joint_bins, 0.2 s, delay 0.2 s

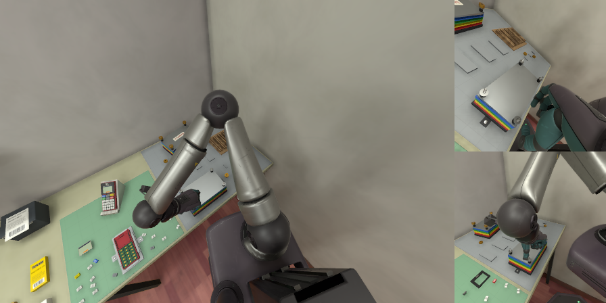R joints -12 53 70 122 115 -93 -1, 260 223 986, 0 0 -100, 50 -86 0, 24, tips 17 21 111, 16 75 115, 6 43 74, -10 40 66, -21 39 59. Torso joints 761. Base. Camera 13 134 1638, 58 -17 -80, -28 -96 0

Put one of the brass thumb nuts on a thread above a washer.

128 128 128 128 128 128 128 188 127 126 127 128 128 128 128 128 128 128 128 128 128 128 128 128 128 128 128
